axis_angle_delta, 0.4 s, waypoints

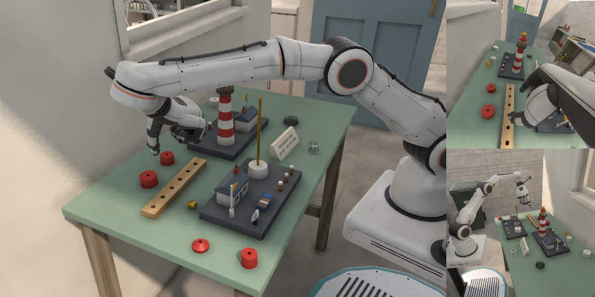R 599 392 179, 36 -5 -93, -8 -100 3, 43, tips 22 22 177, 21 111 178, 9 62 106, -14 57 94, -30 55 85. Base. Camera -68 939 666, 57 -64 -51, -76 -65 -2

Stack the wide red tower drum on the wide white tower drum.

position: 10.2 0.6 -10.9; rotation: 0.11 -0.25 0.96 15.1; gripper: 4.2; thumb: 0.0 0.0 0.0; index: 0.0 0.0 0.0; middle: 0.0 0.0 0.0; ring: 0.0 0.0 0.0; little: 0.0 0.0 0.0
base: 0.0 0.0 0.0
